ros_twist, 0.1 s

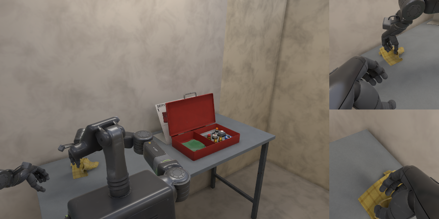R 658 10 86, 0 -1 -100, 98 19 0, 28, tips 15 25 124, 21 68 125, 4 69 125, -13 69 122, -28 71 109. L 457 182 162, 0 -48 -88, -92 34 -19, 45, tips 15 -17 124, 21 -77 125, 4 -77 125, -12 -78 122, -27 -79 109. Base. Camera -495 198 782, 78 -53 -34, -57 -82 -1

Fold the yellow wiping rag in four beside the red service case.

right_twist: {linear: {x: 0.045, y: 0.015, z: -0.080}, angular: {x: 0.00, y: -0.01, z: -0.49}}
right_gripper: {position: 0.028}
right_thumb: {thumb_x: 0.000, thumb_y: 0.000, thumb_z: 0.000}
right_index: {index_x: 0.000, index_y: 0.000, index_z: 0.000}
right_middle: {middle_x: 0.000, middle_y: 0.000, middle_z: 0.000}
right_ring: {ring_x: 0.000, ring_y: 0.000, ring_z: 0.000}
right_little: {little_x: 0.000, little_y: 0.000, little_z: 0.000}
left_twist: {linear: {x: 0.000, y: 0.000, z: 0.000}, angular: {x: 0.00, y: 0.00, z: 0.00}}
left_gripper: {position: 0.045}
left_thumb: {thumb_x: 0.000, thumb_y: 0.000, thumb_z: 0.000}
left_index: {index_x: 0.000, index_y: 0.000, index_z: 0.000}
left_middle: {middle_x: 0.000, middle_y: 0.000, middle_z: 0.000}
left_ring: {ring_x: 0.000, ring_y: 0.000, ring_z: 0.000}
left_little: {little_x: 0.000, little_y: 0.000, little_z: 0.000}
cmd_vel: {linear: {x: 0.000, y: 0.000}, angular: {z: 0.00}}
